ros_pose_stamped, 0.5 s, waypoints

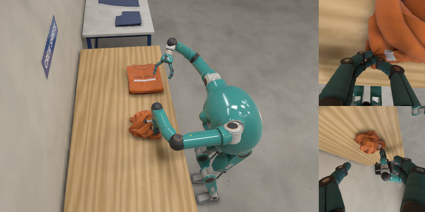R 395 -347 1099, 36 60 -71, -86 51 0, 100, tips 0 -59 146, 12 58 147, -12 58 147. L 480 -24 868, 2 0 -100, 0 -100 0, 0, tips 0 6 146, 12 -6 147, -12 -4 147. Base. Camera 664 1175 2375, -12 -69 -72, -99 14 3
right_pose: {position: {x: 0.3954, y: -0.3473, z: 1.0993}, orientation: {x: -0.457, y: 0.804, z: 0.187, w: 0.331}}
right_gripper: {position: 0.0997}
right_thumb: {thumb_x: 0.0000, thumb_y: -0.0589, thumb_z: 0.1457}
right_index: {index_x: 0.0115, index_y: 0.0579, index_z: 0.1465}
right_middle: {middle_x: -0.0115, middle_y: 0.0579, middle_z: 0.1465}
left_pose: {position: {x: 0.4800, y: -0.0241, z: 0.8678}, orientation: {x: -1.000, y: 0.000, z: -0.008, w: 0.001}}
left_gripper: {position: 0.0000}
left_thumb: {thumb_x: 0.0000, thumb_y: 0.0063, thumb_z: 0.1458}
left_index: {index_x: 0.0115, index_y: -0.0059, index_z: 0.1473}
left_middle: {middle_x: -0.0115, middle_y: -0.0035, middle_z: 0.1466}
base: {forward: 0.0000, left: 0.0000, turn_left: 0.000}

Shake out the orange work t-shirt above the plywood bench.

right_pose: {position: {x: 0.3955, y: -0.3473, z: 1.0993}, orientation: {x: -0.457, y: 0.804, z: 0.188, w: 0.331}}
right_gripper: {position: 0.0999}
right_thumb: {thumb_x: 0.0000, thumb_y: -0.0591, thumb_z: 0.1457}
right_index: {index_x: 0.0115, index_y: 0.0579, index_z: 0.1460}
right_middle: {middle_x: -0.0115, middle_y: 0.0579, middle_z: 0.1460}
left_pose: {position: {x: 0.4802, y: -0.0243, z: 0.8943}, orientation: {x: -1.000, y: 0.000, z: -0.008, w: 0.001}}
left_gripper: {position: 0.0003}
left_thumb: {thumb_x: 0.0000, thumb_y: -0.0237, thumb_z: 0.1265}
left_index: {index_x: 0.0115, index_y: 0.0180, index_z: 0.1330}
left_middle: {middle_x: -0.0115, middle_y: 0.0189, middle_z: 0.1335}
base: {forward: 0.0000, left: 0.0001, turn_left: 0.000}
